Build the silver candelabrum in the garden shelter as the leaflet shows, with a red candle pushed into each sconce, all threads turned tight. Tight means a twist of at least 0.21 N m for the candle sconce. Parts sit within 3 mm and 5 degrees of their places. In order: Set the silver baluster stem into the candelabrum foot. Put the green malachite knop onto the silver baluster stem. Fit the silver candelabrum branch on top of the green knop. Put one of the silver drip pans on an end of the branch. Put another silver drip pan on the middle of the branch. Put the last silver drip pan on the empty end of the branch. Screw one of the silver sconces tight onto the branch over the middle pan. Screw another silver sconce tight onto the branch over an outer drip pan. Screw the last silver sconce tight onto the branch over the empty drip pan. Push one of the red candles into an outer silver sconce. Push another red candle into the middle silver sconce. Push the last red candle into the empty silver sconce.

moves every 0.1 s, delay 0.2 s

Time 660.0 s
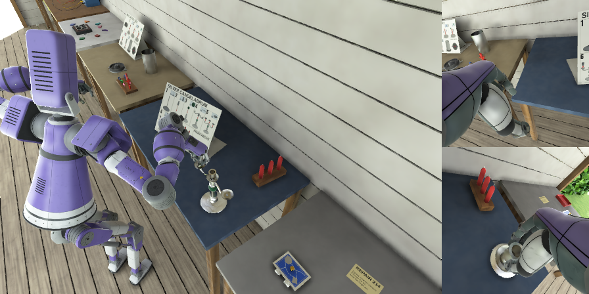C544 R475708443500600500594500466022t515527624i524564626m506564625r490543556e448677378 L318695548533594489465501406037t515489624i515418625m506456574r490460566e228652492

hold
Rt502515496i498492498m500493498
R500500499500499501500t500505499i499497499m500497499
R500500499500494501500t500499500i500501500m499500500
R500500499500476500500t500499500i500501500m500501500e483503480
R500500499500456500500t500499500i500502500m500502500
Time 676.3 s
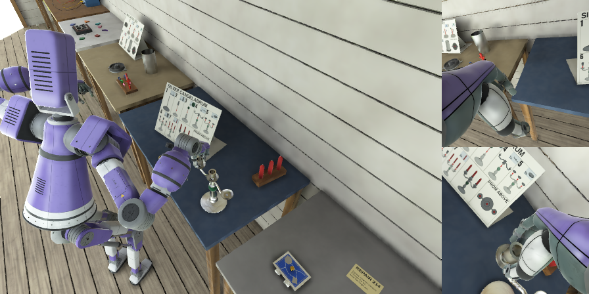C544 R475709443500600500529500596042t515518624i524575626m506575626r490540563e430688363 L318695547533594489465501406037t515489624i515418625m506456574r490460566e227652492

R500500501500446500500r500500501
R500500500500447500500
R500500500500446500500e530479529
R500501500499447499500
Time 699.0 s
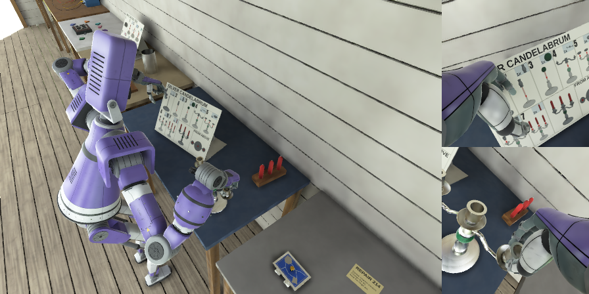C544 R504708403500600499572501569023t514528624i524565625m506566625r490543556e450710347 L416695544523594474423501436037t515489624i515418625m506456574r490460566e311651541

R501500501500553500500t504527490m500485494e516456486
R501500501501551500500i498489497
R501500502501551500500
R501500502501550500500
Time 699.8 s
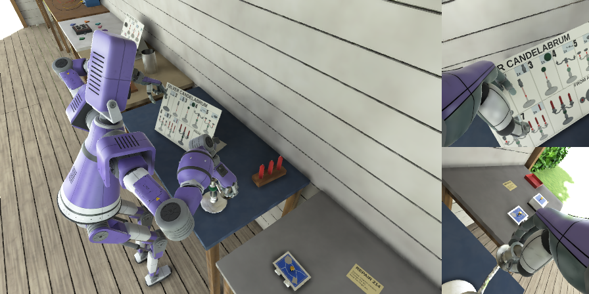C544 R504708403500600500572500431022t513528624i524565625m507566625r490543556e466665346 L416695544523594474423501436037t515489624i515418625m506456574r490460566e311651541

R501500500501551501500t505526491e505440552
R500500500501534500500e501465535
R500500500501514500500
hold
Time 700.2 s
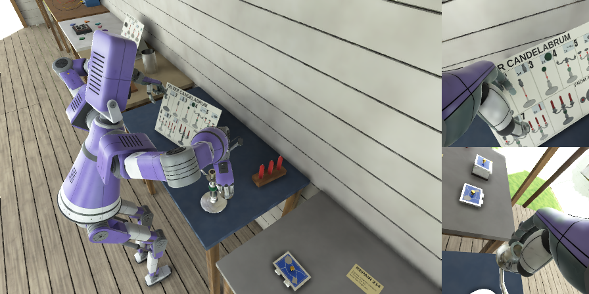C544 R505708402500600499507499400022t514528624i524565625m507566625r490543556e472632366 L416695544523594474423501436037t515489624i515418625m506456574r490460566e311651541

Rt504519495i499493498m499489496r500500499
Rt503514496i499495498m499492497
R500500500500499500500t501506499i500498500m500497499r499500500
R500500500500496500500t499500500i499500500m501500500r500500501
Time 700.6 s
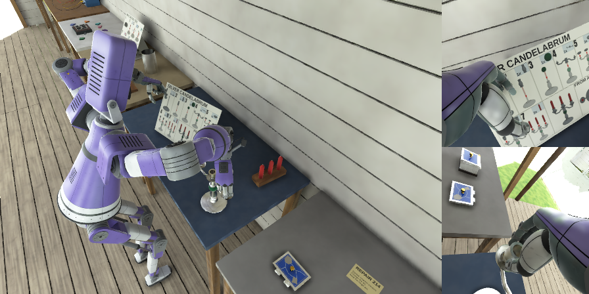C544 R504708402500600500501500400023t515528624i524565625m507566625r490543556e472629370 L416695544523594474423501436037t515489624i515418625m506456574r490460566e311651541

R500500500500479500500t499499500i500501500m501501500
R500500500500459500500t500499500i500501500m500502500
R499500500500449500500t500498500i500502500m500502500
R499499500500448500500t500495500i500505500m500505500r500499501
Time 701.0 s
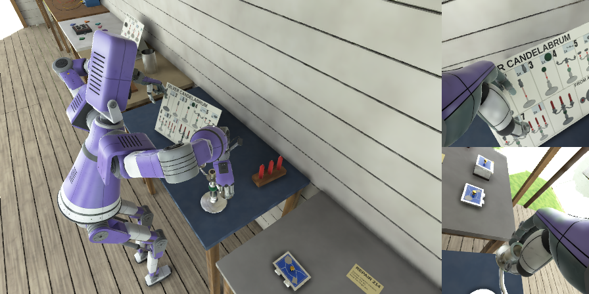C544 R505708402500600500523500403027t515526625i524567625m507568625r490543556e470629367 L417695544523594474423501436037t515489624i515418625m506456574r490460566e311651541

R499500500500449500500t500491499i500508500m500507500r500498504e466512460
R500500501500449500500t500494500m499505500r500498506e458498468
R499499500500450500500r500498506e452491474
R499499500500448500500r500499505e450494476
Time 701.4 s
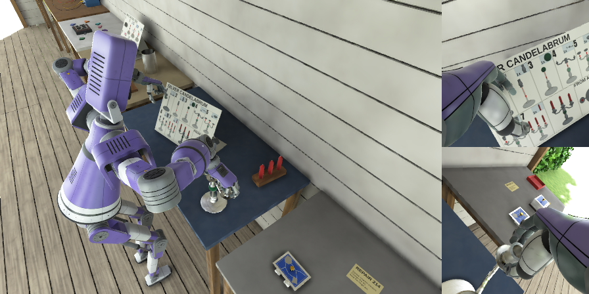C544 R504708402500600500585500447040t515519624i524573625m507574625r490542559e459636350 L417695544523594474423501436037t515489624i515418625m506456574r490460566e311651541

R499500499500453500500
R500499499501457500500r500500502
R500499499501461500500
R502499499500465499500e489499497
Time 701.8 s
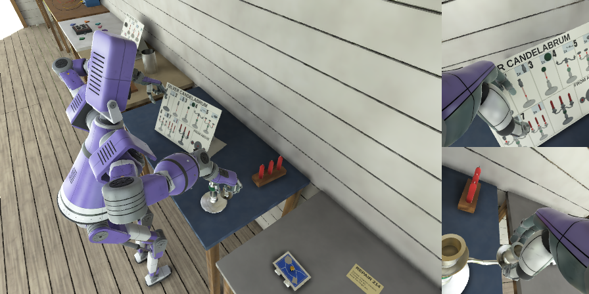C544 R504708403499600499598501518042t514518625i524575625m506575625r490540565e441633341 L416695544523594474423501436037t515489624i515418625m506456574r490460566e311651541

R503499498500469499500e497518488
R502499498500469500500e502540480
R501500499500464500500e509555479
R500500500500457500500
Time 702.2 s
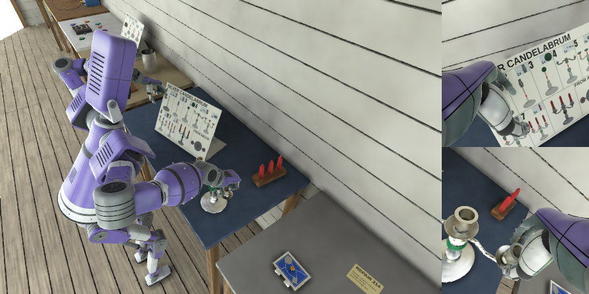C544 R504708402500600500577500564042t514518625i524575625m506575625r490540566e435635338 L416695544523594474423501436037t515489624i515418625m506456574r490460566e311651541

R500500500500453500500
R500500500499450501500
R500500500499447500500
R500500500499447500500
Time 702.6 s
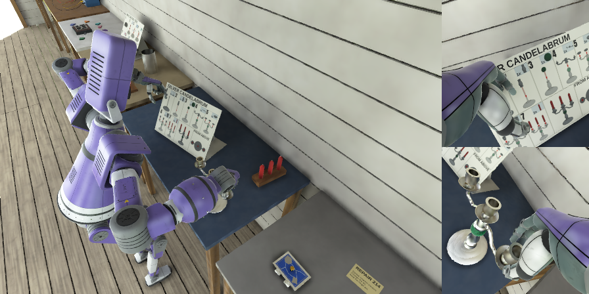C544 R504708402500600501522499597042t514518625i524575625m506575625r490540566e442654333 L416695544523594474423501436037t515489624i515418625m506456574r490460566e311651541

R500501499499448500500
R501501499499448500500
R501501499499453500500
R500500499498465501500
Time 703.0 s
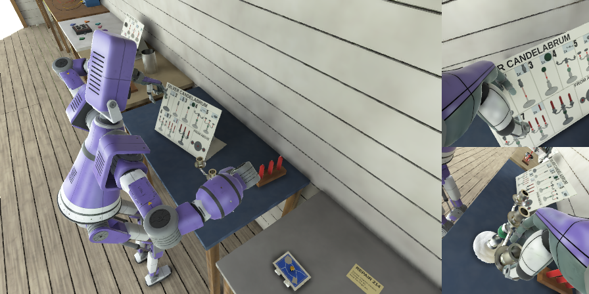C544 R504708403501600501446499584042t514518625i524575625m506575625r490540566e459665340 L416695544523594474423501436037t515489624i515418625m506456574r490460566e311651541

R500500498498472500500
R500501498498475500500
R500501499499477500500e513498513
R500500500499481500500e509485508
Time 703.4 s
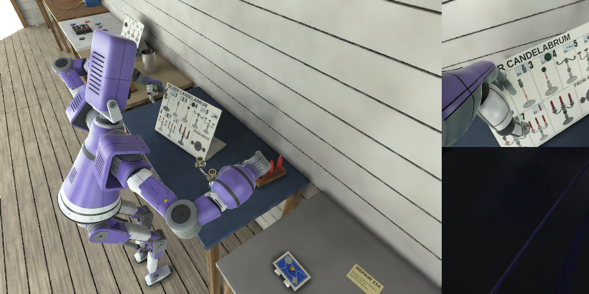C544 R504708403500600501411500545042t514518625i524575625m506575625r490540566e471673350 L416695544523594474423501436037t515489624i515418625m506456574r490460566e311651541

R500499500499485500500e505483505
R500500499499486500500e505483505
R500501499500486500500e504482506 Le500500500
R500500500500486500500e504484505
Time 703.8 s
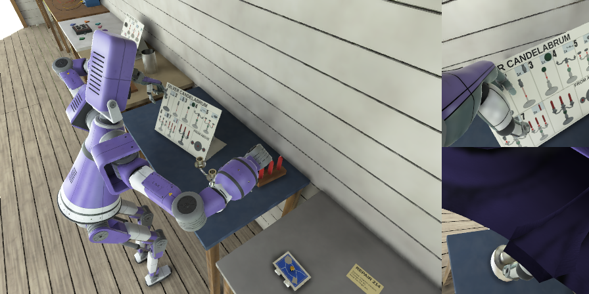C544 R504708403499600500402499519042t514518625i524575625m506575625r490540566e476670355 L416695544523594474423501436037t515489624i515418625m506456574r490460566e311651541

R500500500499486499500e503485506 Le500499499
R500500500499485499500e502484507
R500500500500476500500e504479511
R500499500500463500500e505470516
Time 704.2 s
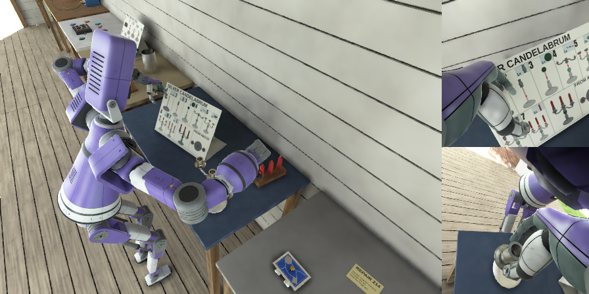C544 R504708403500600500400500498042t514518625i524575625m506575625r490540566e477662357 L416696544523594474423501436037t515489624i515418625m506456574r490460566e311651541

R500500500499467500500e504474515
R500500500499483501500
R500500499
hold
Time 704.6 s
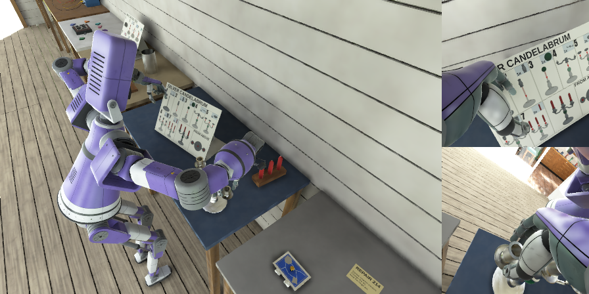C544 R504708403500600500410500456042t514518625i524575625m506575625r490540566e479652363 L416695544523594474423501436037t515489624i515418625m506456574r490460566e311651541

hold
R500500501500501500500t501506500i500495500m500495500
Rt501512500i500489500m500489500
R500500500500501500500t500513500i500488500m500488500
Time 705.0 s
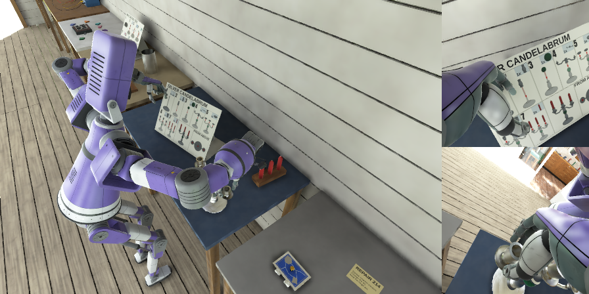C544 R504708402499600500411499455042t515518625i524575625m506575625r490540566e479652363 L417695544523594474423501436037t515489624i515418625m506456574r490460566e311651541

R500500499500502500500t500504499i500499500m500498499
R500500499500504499500t501512496i499496498m500496497r500500498
R500501500500509499500t503523492i498491497m500492496r500500497
R500500500500526500500t503527490i498487496m500488495r500500497e497518489
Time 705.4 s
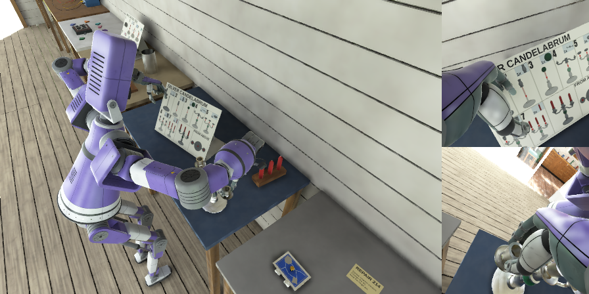C544 R504708402500600500409500457026t515526625i524567625m506567625r490540566e479652363 L416695544523594474423501436037t515489624i515418625m506456574r490460566e311651541

R499500499500544500500m499489496r500500497
R499500499501552500500i498486496m499488496r500500497e486526474
R499499499501554500500t504526491r500500497
R499500500501554500500r500501497
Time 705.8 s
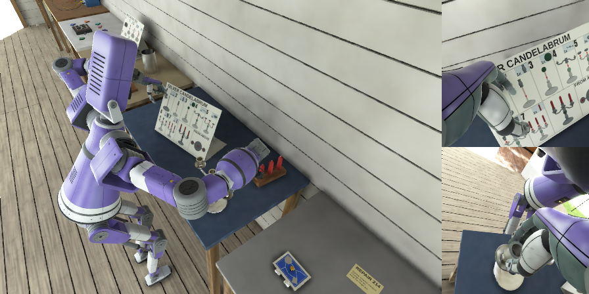C544 R504708402500600499400501503022t514529624i524566625m506566624r490540562e477658358 L417695544523594474423501436037t515489624i515418625m506456574r490460566e311651541

R499500500500554500500r500501497
R499499500500553500500
R499500500501553500500
R499500500501554500500t505527490r500501499
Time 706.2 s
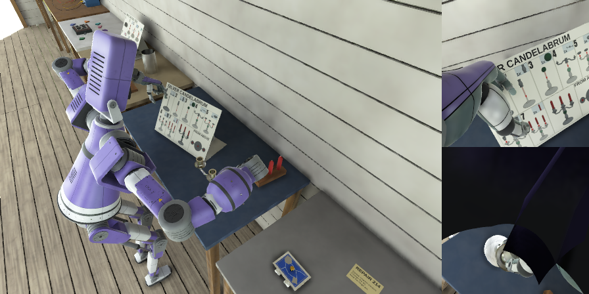C544 R504708402500600499433501574022t514528624i524566625m506565624r490541558e467668346 L417695544523594474423501436037t515489624i515418625m506456574r490460566e311651541

R499499500501555500500
R499500500501554499500
R499500501500554499500r500501499e468519488
R500499501500555499500
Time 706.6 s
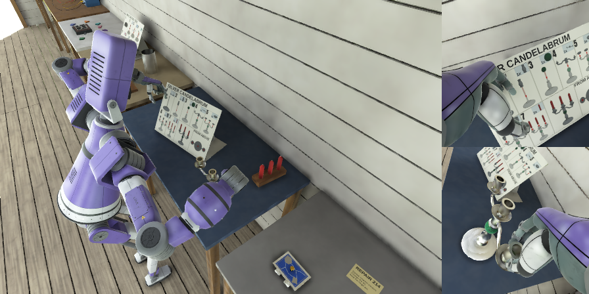C544 R504708402499600500507500600022t514528624i524566625m506565625r490542557e452679336 L417695544523594474423501436037t515489624i515418625m506456574r490460566e311651541

R500500501501554499500e483507495
R500500501500553499500
R500500501500554500500
R500500501500554500500e524486508
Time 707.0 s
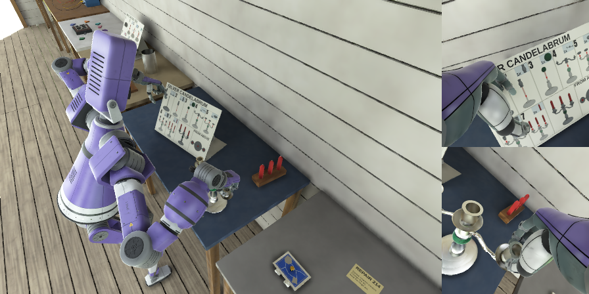C544 R504708402500600500577500564022t515529624i524566625m506565625r490543556e441684332 L416695544523594474423501436037t515489624i515418625m506456574r490460566e311651541

R500499501500555499500
R501500501500554499500
R501500501500551500500
R501499501500534500500
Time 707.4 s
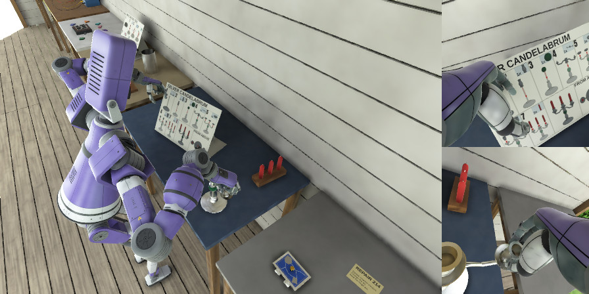C544 R504708402500600500599500488022t515528624i524566625m506565625r490543556e450678335 L416695544523594474423501436037t515489624i515418625m506456574r490460566e311650541

R501499501499516500500
R501499500499508500500
R501499500499507500500
R501499500500506501500
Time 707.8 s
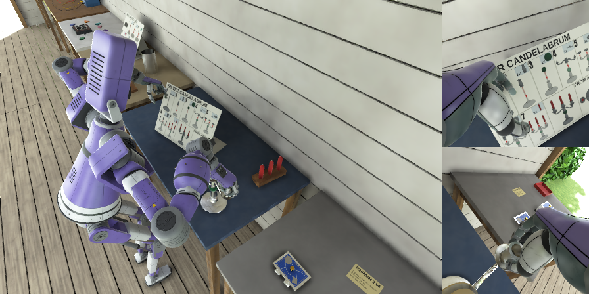C544 R504708402501600500585500448022t515528624i524566625m506565625r490543556e463670342 L417695544523594474423501436037t515489624i515418625m506456574r490460566e311651541

R501499500500506501500
R500499500500506500500
R500499500499506500500
R501500501500506501500
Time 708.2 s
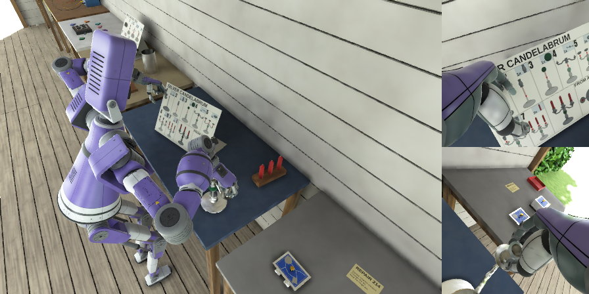C544 R504708402501600500580500440022t515528624i524566625m506565625r490543556e465669344 L416695544523594474423501436037t515489624i515418625m506456574r490460566e311650541

R501500502500506501500e506495506
R500500501500506500500e504488504 Le500499499
R500500499500506500500t505526491m500489496 Le499503500
R500499499500507500500e502486503 Le500503500
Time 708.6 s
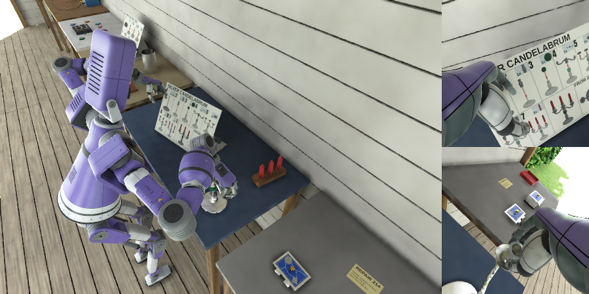C544 R504708402500600500574500433022t514529624i524566625m505565625r490543556e468668347 L416695544523594474423501436037t515489624i515418625m506456574r490460566e311650541

R501499499500507500500
R501499500500507500500
R501500500500507501500
R501500500500508501500
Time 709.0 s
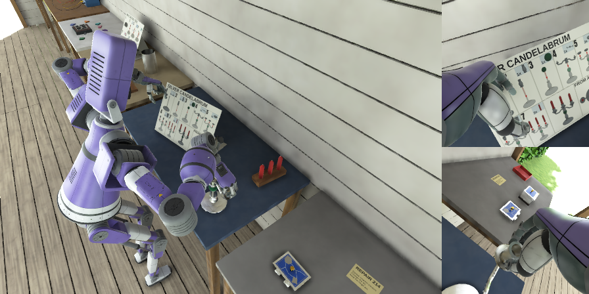C544 R504708402501600500567500426022t515528624i524566625m505565625r490543556e469663348 L416695544523594474423501436037t515489624i515418625m506456574r490460566e311651541

R500500500500524501500e511475517
R500500500500540500500e516464528
R501500500499531500500t503525491m500491496
R500499500500513500500
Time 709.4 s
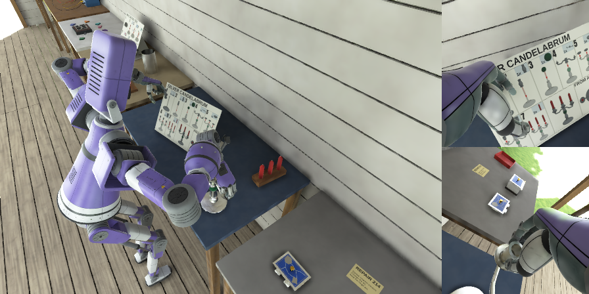C544 R504708402500600500544500410022t516528624i524566625m505565625r490543556e472657352 L416695544523594474423501436037t515489624i515418625m506456574r490460566e311651541

hold
hold
R500500500500498500500t503521493i499490497m500492497
R500500500500494501500t501508498i499496499m500497499
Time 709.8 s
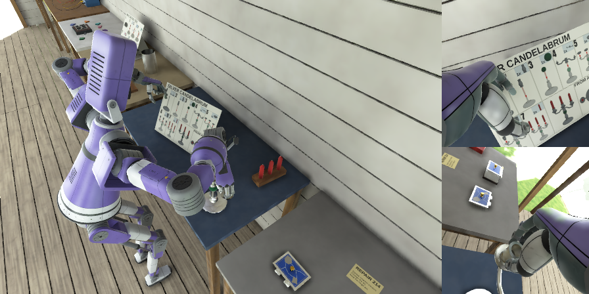C544 R504708402501600500525500403022t515528624i524566625m505565625r490543556e474651357 L417695544523594474423501436037t515489624i515418625m506456574r490460566e311651541

R501500500500476501500t500499500i500501500m500501500
R501500500500456500500t499499500i500501500m500501500
R500500500500447499500t499499500i500502500m500502500
R499500500500446500500t500498500i500502500m500502500e467561465
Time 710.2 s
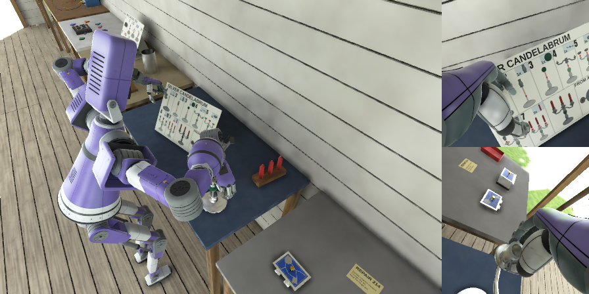C544 R504708402499600500549500413025t515526624i524567625m505566625r490543556e473654355 L417695544523594474423501436037t515489624i515418625m506456574r490460566e311651541

R499500500500447500500t500494500i500505500m500505500r500500501e459549468
R499501499500446499500t500492500i500507500m501508500r500498505e452535473
R499500497499443499500t500494500i500505500m501507500r500499505
R500498498500445499500m501503500r500499505
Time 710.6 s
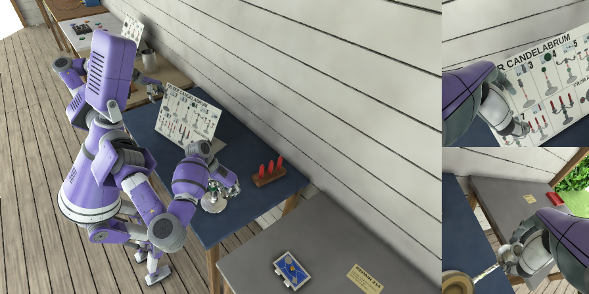C544 R504709403499600501596501473034t515522624i524571625m505571625r490543556e460675341 L417696544523594474423501436037t515489624i515418625m506456574r490460566e311651541

R500500500500446500500r500499505
R500500500501446500500r500499505e485511497
R500500501501445501500r500499503
R501500501501446501500
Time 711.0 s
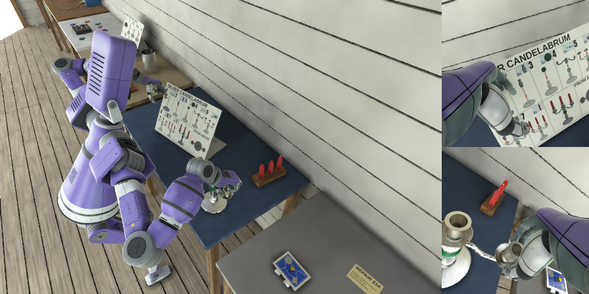C544 R504708402500600499584501554042t515518624i524575625m507576625r490541564e443685333 L416695544523594474423501436037t515489624i515418625m506456574r490460566e311651541

R501501501501445501500
R500500501500445500500
R500500501500445500500
R500500501500446500500
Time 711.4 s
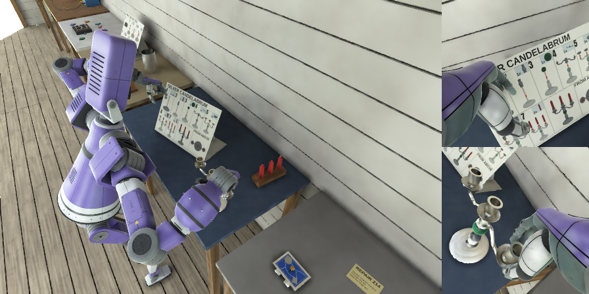C544 R504708402500600500519500598042t515518624i524575625m507576625r490540566e446683334 L416695544523594474423501436037t515489624i515418625m506456574r490460566e311651541

R500500501500446500500
R500501500499446500500
R500500500499446500500
R500500501499445500500e532478531
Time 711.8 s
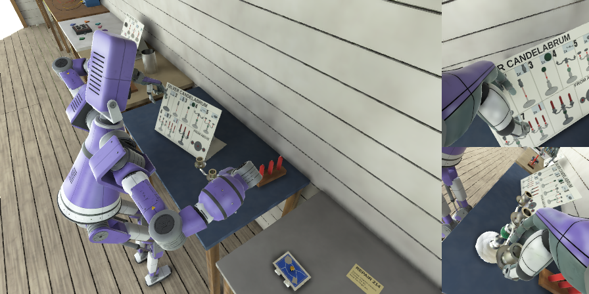C544 R504708402500600501442500581042t515518624i524575625m507576625r490540566e461672341 L417695544523594474423501436037t515489624i515418625m506456574r490460566e311651541

R500500501499445500500
R500501500499445500500e522479528 Le500499499
R500501500499447500500e515471526
R501499499499450499500e509467522
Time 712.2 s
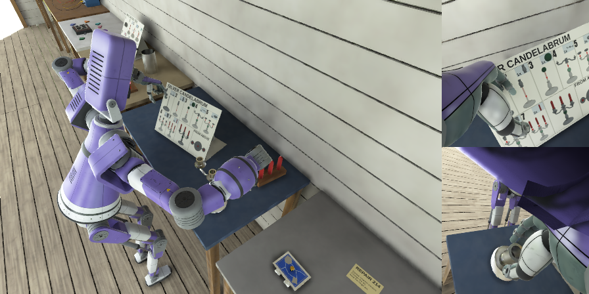C544 R504708402500600501401499513042t515518624i524575625m507576625r490540566e474664354 L417695544523594474423501436037t515489624i515418625m506456574r490460566e311650541

R500499499499468499500
R500500500499487500500e501489506
hold
hold
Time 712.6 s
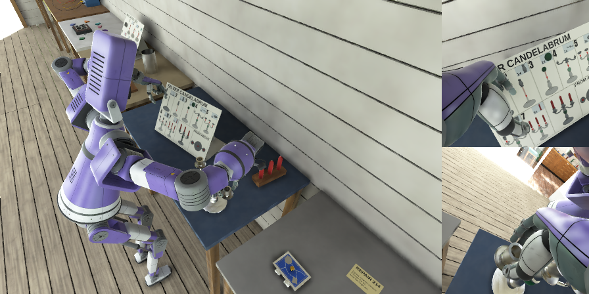C544 R504708402500600500410500456042t515518624i524575625m507576625r490540566e479653362 L416695544523594474423501436037t515489624i515418625m506456574r490460566e311650541

Rt500502500i500499500m500499500
Rt500507500i500493500m500493500
R500500500500501500500t500512500i500488500m500488500
R500500500500502500500t500511500i500489500m500489500
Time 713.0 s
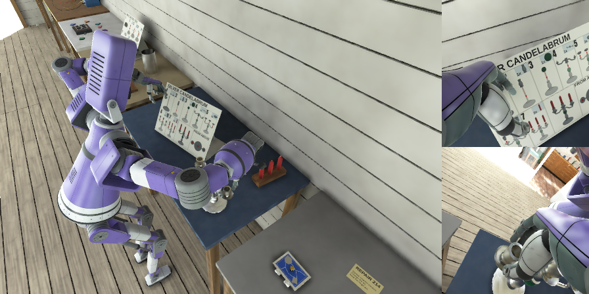C544 R504708402500600500410500456041t515519624i524574625m507575625r490540566e479652363 L416695544523594474423501436037t515489624i515418625m506456574r490460566e311650541

R500500500500504500500t500502500i500499500m500500499
R500500500500509500500t501510497i499498498m499499498r500500498e500507497
R500501500500526500500t502521493i498493497m499494496r500500497e497518489
R500501500500544500500t503526491i498489496m499490496r500500497e492524481
